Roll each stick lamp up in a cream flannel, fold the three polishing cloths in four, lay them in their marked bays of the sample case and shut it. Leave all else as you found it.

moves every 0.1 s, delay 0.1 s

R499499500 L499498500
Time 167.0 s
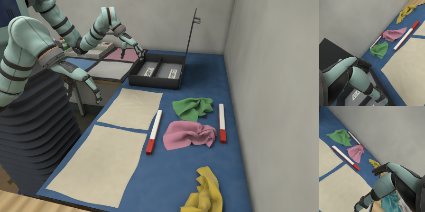C535 R444575369500600500597500475081t513490603i518589604m503590605e368581373 L465584470500600500403500524081t513510603i518411604m503410605e391581507

B505500500
B517500500
B532500501
B544500501
B550500500
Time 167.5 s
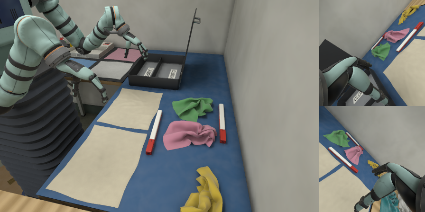C535 R452574368501600500597499476081t513490603i518589604m503590605e376581371 L473583468501600500403501524081t513510603i518411604m503410605e398581505

R505501497 B548500500
B540500501
B526500501
B511500500
hold
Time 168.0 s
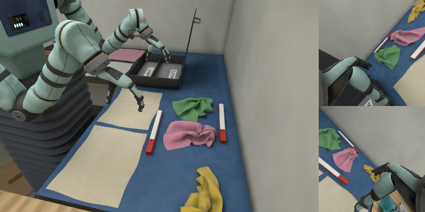C535 R476576362499600500597501476081t513490603i518589604m503590605e397581366 L497584463499600500403499524081t513510603i518411604m503410605e419581500

hold
hold
hold
hold
hold
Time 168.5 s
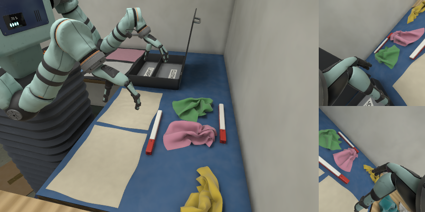C535 R474575362500600500597500476081t513490603i518589604m503590605e398581366 L495584463500600500403500524081t513510603i518411604m503410605e420581499

hold
hold
hold
R504506506t500502501i500498501m500497500e500501489
R510514512500499500500t500506502i500496501m500498500e499501479
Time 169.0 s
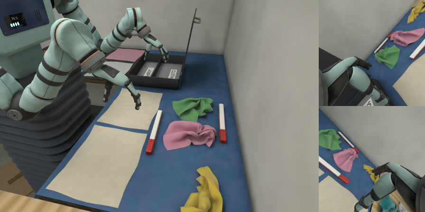C535 R474575363500600500597500476081t513490603i518589604m503590605e398581366 L494584463500600500403500524081t513510603i518411604m503410605e420581500

R513518517500498500500t500502501i500498501e501499474
R514520521501497499500t500505501i500495501m500495500e504496472
R515523523501497499500t500504500i500496500e508494471
R516524525501497500500t500505500i500495500m500495500e512490474
R516526525501497500500t500504500i500497500m500495500e515487478
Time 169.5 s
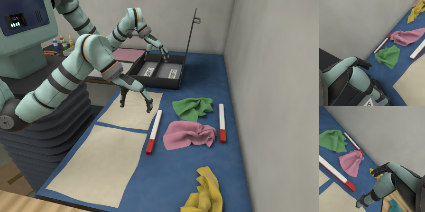C535 R482587374500600499598500480074t513496605i518582606m503584605e400580352 L495584463500600500403500524081t513510603i518411604m503410605e420581500

R517527524501498499500t500503500m500498500e517486481
R516527522501498499500t500515501i500490501m500494500e519485485
R513525520t500504500i500496500m500496500e517487492
R510522516501498499500t500503499m500495500e513489497
R508521512t500500499i500499499m500495500e511491498
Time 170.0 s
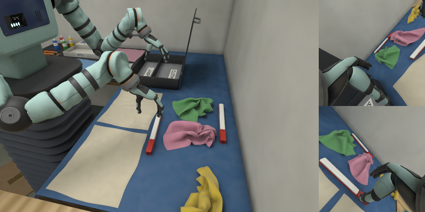C535 R491602386500600499599500483057t513506605i518575606m503577605e409573345 L495584463500600500403500524081t513510603i518411604m503410605e420581499

R505519508m500495500e508494500
R503518505501500500500t500503500i500497500m500495500
R503517504t500503500i500499500m500499500
R502518503t500511500i500494500m500497500
R501516502t500502500i500496500
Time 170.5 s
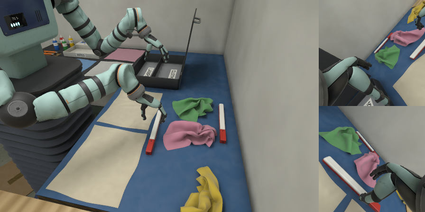C535 R494614390500600499599500484052t513508604i518573605m504572605e413570346 L495584463500600500403500524081t513510603i518411604m503410605e420581500

R501514502t500508500i500495500m500496500
R501512502t500498500i500498500m500498500
R500509501t500504500i500497500
R499504500t500497500i500499500m500499500
hold
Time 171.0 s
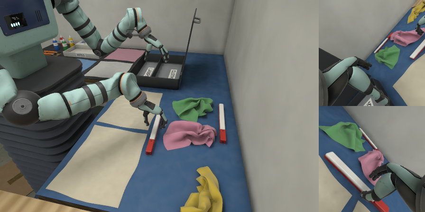C535 R495621391500600500599500484041t513514605i518567605m504569605e413571348 L495584463500600500403500524081t513510603i518411604m503410605e420581500

Ri500501500
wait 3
R499498500
R499497500
hold
hold
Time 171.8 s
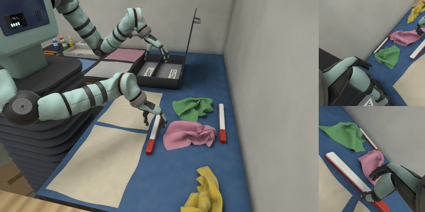C535 R495621391500600500599500484044t513511605i518567605m504568605e413571348 L495584463500600500403500524081t513510603i518411604m503410605e420581500

hold
R498500499
R498502499
R499504499
R499504500
R499504500
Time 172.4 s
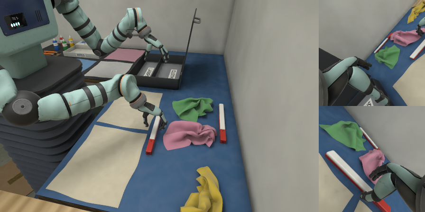C535 R495623391500600500599500484044t513511605i518567605m504568605e413571349 L495584463500600500403500524081t513510603i518411604m503410605e420581500

R499504499t500501500i500499500m500499500
R499504499
R499504500
R499504500
R500503499
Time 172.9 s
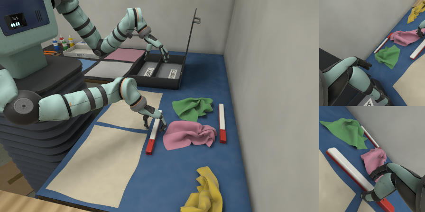C535 R495626391500600500599500484042t513512605i518567605m504567605e413571349 L495584463500600500403500524081t513510603i518411604m503410605e420581500

R499503499
R499502500501499500500
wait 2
Rt500502500i500498500m500498500
Rt500504500i500497500
Rt500501500i500498500
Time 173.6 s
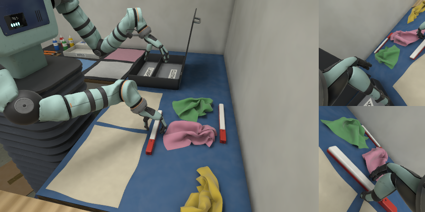C535 R495628391500600501599500485042t513512605i518566605m504567605e413571350 L495584463500600500403500524081t513510603i518411604m503410605e420581500

Rt500505500i500497500m500498500
Rt500502500m500498500
Rt500503500i500497500
Rm500498500
Rt500502500i500498500m500499500
Rt500508498i500495499m500497499
Rt500501500i500499500m500499500
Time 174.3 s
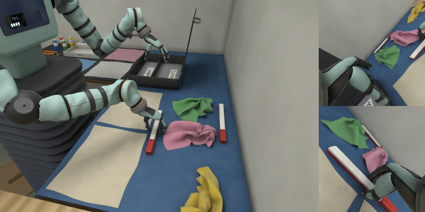C535 R495628391500600501599500485032t513518605i518561605m504563605e413571350 L495584463500600500403500524081t513510603i518411604m503410605e420581500

Rt500505499i500496499m500498499
Rt500499501i500500501m500499501
Rt500501500i500499500
Rt500506499i500496499m500498500
Rt500502500i500498500m500496500
Rt500502500i500498500m500498500
Rt500506499i500495499m500498499
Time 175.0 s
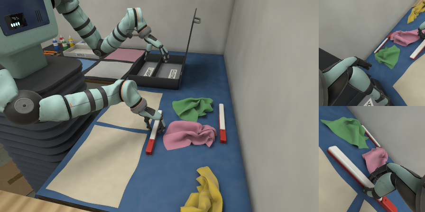C535 R495628391500600501599500485022t513523604i518557605m504558605e413571350 L495584463500600500403500524081t513510603i518411604m503410605e420581500

Rt501512496i500491497m500497498
Rt501513496i500491497
Rm500497499
Rt501512496i499490497m500496499
hold
hold
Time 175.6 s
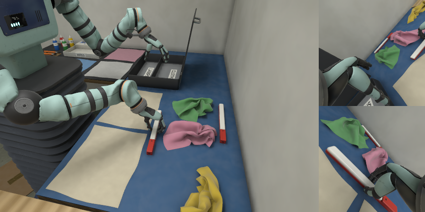C535 R495628391500600501599500485018t513526603i518556605m504557604e413571350 L495584463500600500403500524081t513510603i518411604m503410605e420581500

hold
hold
hold
R498493499
R497488498
R496485498e500499493
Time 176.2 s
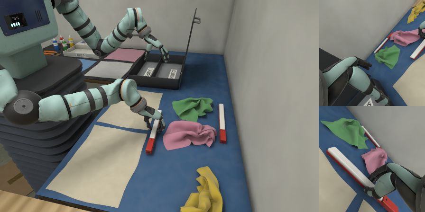C535 R495626391500600501599500485018t513525603i517555605m504556604e413571349 L495584463500600500403500524081t513510603i518411604m503410605e420581500

R495483497e500499493
R495485497e498500494
R494489497
R490493495
R486495492500501500500
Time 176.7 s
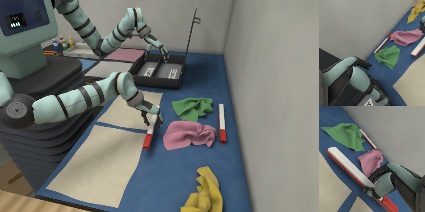C535 R492619390500600501599500485018t513525603i517555605m504556604e411571346 L495584463500600500403500524081t513510603i518411604m503410605e420581500

R480496487
R475497483500501500500
R470498480
R466498478499501500500
R464498476499502500500e469504476
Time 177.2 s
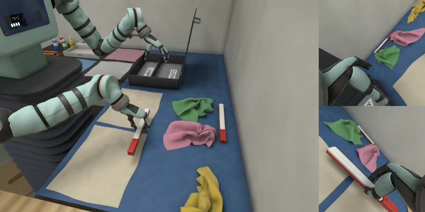C535 R479618381500600501599500483018t513525603i517555605m504556604e401576337 L495584463500600500403500524081t513510603i518411604m503410605e420581500

R464498475e468502475
R463499475500501501500e467501476
R464499477500502501500e467499478
R467498479
R471499480
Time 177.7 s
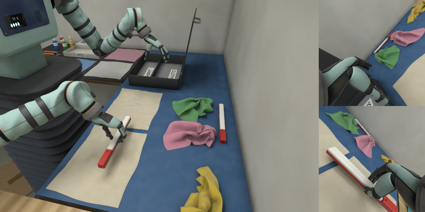C535 R460618368501600500598499480018t513525603i517555605m504556604e382577324 L495584463500600500403500524081t513510603i518411604m503410605e420581499

R476500484500501500500
R481500488
R486501492
R490503494
R491507495
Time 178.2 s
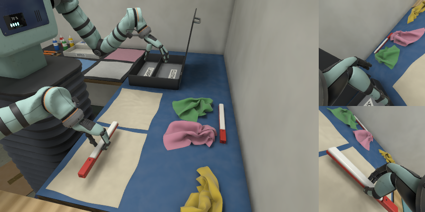C535 R449618361501600500598499479018t513525603i517555605m504556604e370575317 L495584463500600500403500524081t513510603i518411604m503410605e420581499

R492508496
R494508497
R495507498
hold
hold
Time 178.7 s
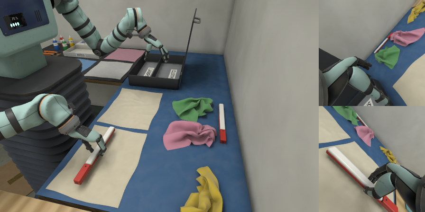C535 R446623359500600500598500479018t513525603i517555605m504556604e366574316 L495584463500600500403500524081t513510603i518411604m503410605e420581499

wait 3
R499499500
R499501500
R499502500
R499502501
R499503501
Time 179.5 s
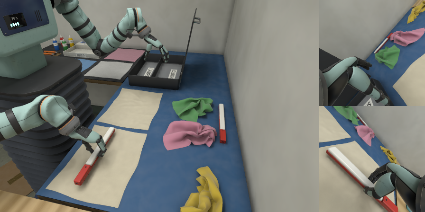C535 R446624359500600500598500479018t513525603i517555605m504556604e366574316 L495584463500600500403500524081t513510603i518411604m503410605e420581499

R499503500
R499502500
R499502501e503499499
R499503501
R500502500
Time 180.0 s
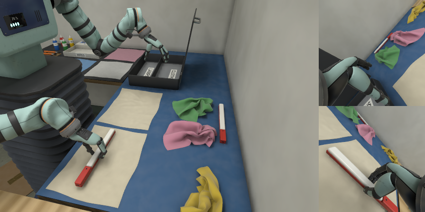C535 R446626359500600500598500479018t513525603i517555605m504556604e366574316 L495584463500600500403500524081t513510603i518411604m503410605e420581499

R499500500
hold
hold
hold
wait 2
Rt501506499i500495499m500498500
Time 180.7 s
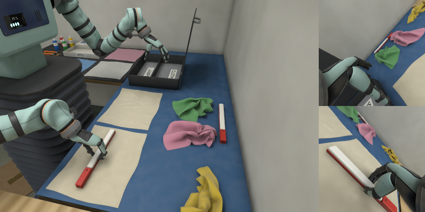C535 R446627359500600500598500479018t513525603i517555605m504556604e366574316 L495584463500600500403500524081t513510603i518411604m503410605e420581499

Rt500501500i500499500m500499500
Rt500499500i500501500m500501500
Rt500499500i500502500m500502500
Rt500498500i500503500m500503500
Rm500503500
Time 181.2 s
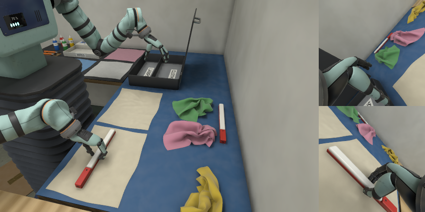C535 R446627359500600500598500479022t513523604i517557605m504558605e366574316 L495584463500600500403500524081t513510603i518411604m503410605e420581499

Ri500501500m500501500
Rt500497500i500501500
Rt500493500i500505500m500504500
hold
Rt500494500m500505500
Rt500497501m500502501
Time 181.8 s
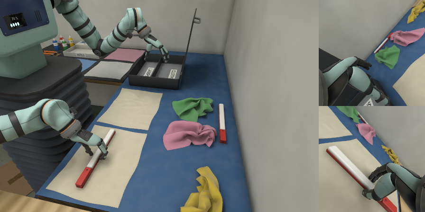C535 R446628359500600500598500479032t512518604i517562605m504562605e366574316 L495584463500600500403500524081t513510603i518411604m503410605e420581499

hold
Ri500501500
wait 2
R499495500
R498492499i500499501
R497489498
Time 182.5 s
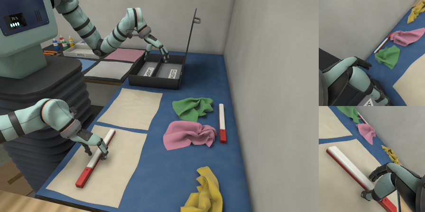C535 R446627359500600500598500479037t512514605i517565605m503564606e366574316 L495584463500600500403500524081t513510603i518411604m503410605e420581499

R497488498t500501500i500499500m500499500
R497487498
R498487498i500499500
R498489498t500501500m500499500
R498491498
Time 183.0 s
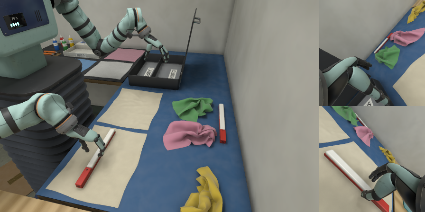C535 R445621358500600500598500479036t512515605i517563605m504563606e365573314 L495584463500600500403500524081t513510603i518411604m503410605e420581499

R498495499
hold
hold
R496498498t500501500i500499500m500499500 L493502492t500498501i500502501m500503500
R493497496i500498500 L486505484t500494501i500504501m500502500
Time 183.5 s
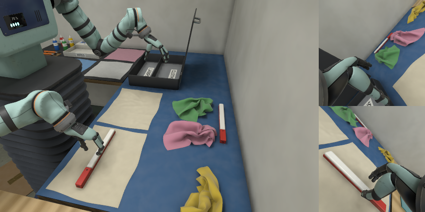C535 R445619357500600500598500479034t512516605i517563606m504563605e365572313 L495584463500600500403500524081t513510603i518411604m503410605e420581499

R491497493t500502500 L482507478t500498501i500502501m500502500
R490497492 L480509475500499500500t500495500i500506500m500505500
R490497491m500499500 L478510472t500497500
R489497491i501499500 L477511471500499500500t500494500i500505500m500505500
R488497491t500501500m500498500e491490490 L475512469i500503500m500505500
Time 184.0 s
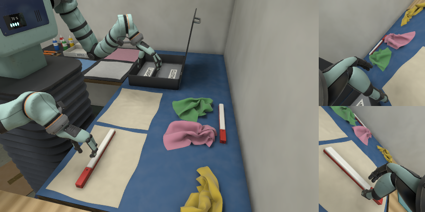C535 R441618353501600500598500479031t513517605i517561606m504562605e360569310 L486589450500600500403500523075t513504604i518418605m504416605e414585493

R488497492i500498500m500499500e491489490 L474513467t500493501i500505501m500503500e485506487
R489497492t500502500m500499500 L474513466500499500500t500498500i500503500e492502495
R490497492 L474513466t500495500i500504500m500505500e495501497
R491498494m500499500 L473514467i500503500e499501497
R492498495m500499500 L473514468499500501500t500496500i500504500m500505500e499501494
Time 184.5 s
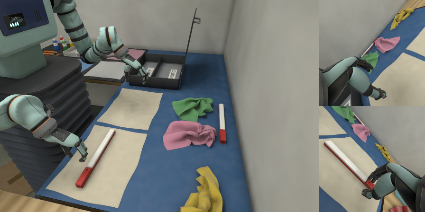C535 R435617348501600500598500479028t513519605i517559606m504560605e355564305 L472597432501600501402500521064t513498605i518423605m504421605e407587488

R493499495m500499500 L475513469t500496500i500504500m500505500e501500493
R493499497 L476513470499499500500t500495500i500504500m500505500e506499494
R493500497 L477513472i500504500m500505500e503501491
R494501497 L478513475t500496500i500504500m500505500e496502487
R494501498 L478512476t500496500i500504500m500505500e493502485
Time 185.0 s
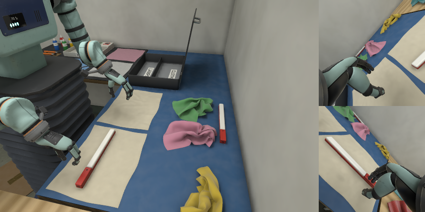C535 R431618346501600500598500479027t513519605i517559606m504559605e351561303 L458605414501600501402501520050t513492605i518429606m504429605e408588484

R493501498 L478511477t500492500i500505500m500502500
R494502498 L479511477t501481497i500512498m500506499
R495502498 L479511477t500498500i500504500m500504500
R495502498 L479512477t500498500i500503500m500503500
R496503499 L480512479t500495499i500505499m500505499e495499486
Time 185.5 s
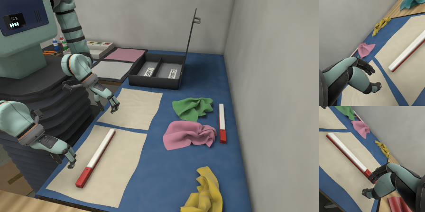C535 R428619344501600500598500479027t513519605i517559606m504559605e348559303 L446612400500600500402500520028t513478603i518440605m504436605e404589475

R496503499 L482511482t500501500i500501500m500503500e497499488
R497502500 L484510484t500496500i500504500e497499489
R498503500 L488510488t499502501i500499501
R498503501 L492509491t500498500i500501500
R499504501 L495509495t501489497i500507498m500504499
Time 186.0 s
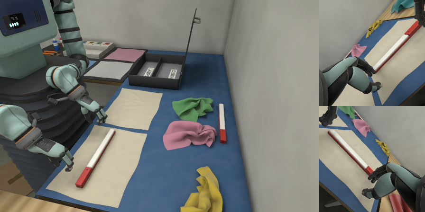C535 R426622343501600500598499479027t513519605i517559606m504559605e346558303 L437619390500600500402500520026t513478604i518442605m504439605e401588468

R499504501 L497509498t500499500i500501500m499500500
R499504501 L498508499t499503501i500499501m500502501
R500505501 L499507499t499507502i500496501m500500501
R500505501 L499506499
R500503501 L499505499t500502500
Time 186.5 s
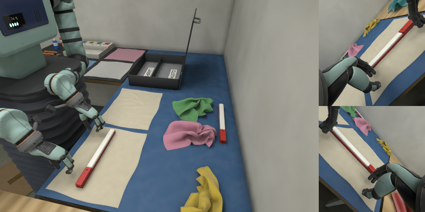C535 R425625343500600500598500479027t513519605i517559606m504559605e346559304 L435624388500600500402500520024t513478604i518442605m503441606e401588467

hold
hold
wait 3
R500499501 L500498502
hold
R500499502
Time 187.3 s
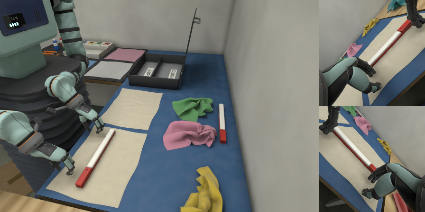C535 R425626343500600500598500479027t513519605i517559606m504559605e346560304 L435626388500600500402500520026t513480604i518442605m504441606e402588467

hold
hold
hold
R501500501 L500500501
R501502500 L501502501
R501504500 L501504501
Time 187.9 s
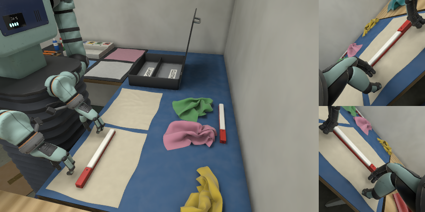C535 R426626343501600500598500479027t513519605i517559606m504559605e346560304 L435626388500600500402500520026t513480604i518442605m504441606e402588467

R501504501 L501504500
R500503501 L501503500
L500502501
R500499501
R500499501 L500501501
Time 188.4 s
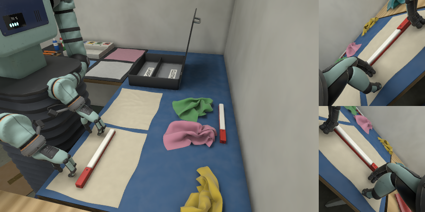C535 R426629343500600500598500479027t513519605i517559606m504559605e346561305 L436628388500600500402500520026t513480604i518442605m504441606e402588467

L500501501
R500500501 L500501501
R500500501
L500500501
R500500501
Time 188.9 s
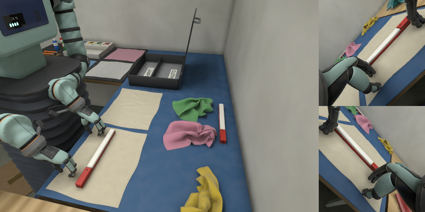C535 R426629343500600500598500479027t513519605i517559606m504559605e346561305 L436629388500600500402500520026t513480604i518442605m504441605e403588467

L499501501
Rt500501500
L500501501m500501500
hold
Rt500501499
Ri501500499
hold
R500500501
Rt500501500
R500500501
R500501500t501507499i499496500m500497499 Lt500497500i500501500
Rt501516496i499491498m500494498 Lt501491498i500505499m500503499
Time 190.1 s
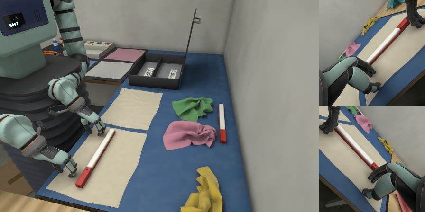C535 R426629343501600500598499479026t513520604i518559605m504559605e346562306 L436629388500600500402500520026t513480604i518442605m504441605e403588467

Rt502523492i499486496m500492497 Lt501484496i500510498m500506498
R501500501t502521493m500493498 Lt502483495i500510497
R501499501t501512496i500493498m500495499 Lt502481494i500511497m500507498
Rt500504500i500497500 Lt501490497i500507498
R500500501t500500501i500498500m500499501 Lt499513504i500493503m500498502
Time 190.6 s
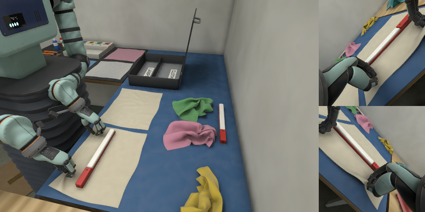C535 R426630343500600500598500479000t514538599i517548602m504550603e346562306 L436630388500600500402500520002t514464600i518452603m504446603e403588467

Rt500497502i500499501 L499500501
R499498501 L500499501t499514504i500491502
Rm500499500 Lt499508502i500491502m500496502
Rt500500501i500498500m500498501 Lt499507502i500492502
Rt500501500 Lm500496501
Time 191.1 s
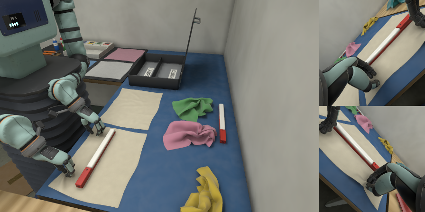C535 R426630343501600500598499479001t514535602i518548604m504549603e346562306 L436629388500600500402500520014t513473603i518447605m504446605e403588467

Lt499507501m500496501
Rt500501500m500499500 Lt499507501i500495501
R500500501t500500501
Rt500507498i500495498m500497499 L500501501t500499500i500501500m500501500
Rt502518492i499488495m500493497 Lt501489497i500507498m500504499
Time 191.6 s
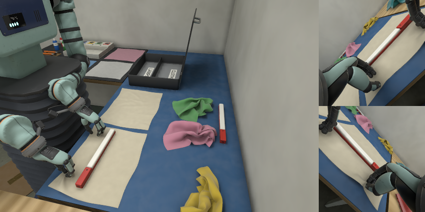C535 R426630343501600500598499479000t514535602i518547604m504548604e346562306 L436629388500600500402500520020t513477604i517445605m504444605e403588467

R500501501t503525485i499482491m500490495 Lt502481494i500513496m500506498
Rm501490496 Lt502477492i500515495m500507497
Rt504519488m501491496 Lt502485495i500510497
Lt501494498i500504498m500503499
R500499501i499487493 Lt499513505i500492503m500497503
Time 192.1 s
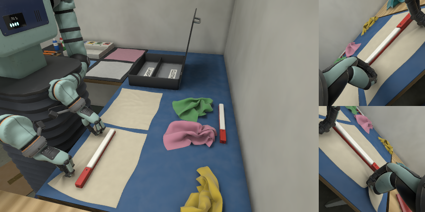C535 R426630343501600500598499479000t511543599i517542602m504546604e346562306 L436630388500600500402500520000t513461600i518454603m504450603e403588467

R500499501m501489495 Li500491503m500496503
Li500490503
Lt500508501i500491502m500497501
Rt505518489 Lt500508501i500492502
Li500493501m500498501
